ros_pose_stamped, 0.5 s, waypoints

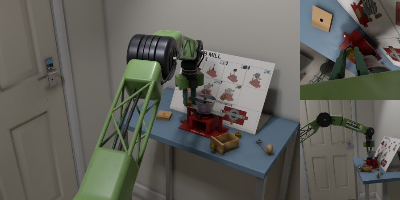R 1088 60 95, 0 0 -100, 70 -72 0, 23. Base. Camera -266 -352 832, 82 36 -45, 39 -92 -3
pose: {position: {x: 1.0880, y: 0.0604, z: 0.0950}, orientation: {x: -0.926, y: -0.377, z: 0.001, w: 0.001}}
gripper: {position: 0.0233}
base: {forward: 0.0000, left: 0.0000, turn_left: 0.000}

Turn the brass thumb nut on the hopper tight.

pose: {position: {x: 1.0886, y: 0.0604, z: 0.0950}, orientation: {x: -0.943, y: -0.332, z: -0.002, w: 0.000}}
gripper: {position: 0.0134}
base: {forward: 0.0001, left: -0.0001, turn_left: 0.000}
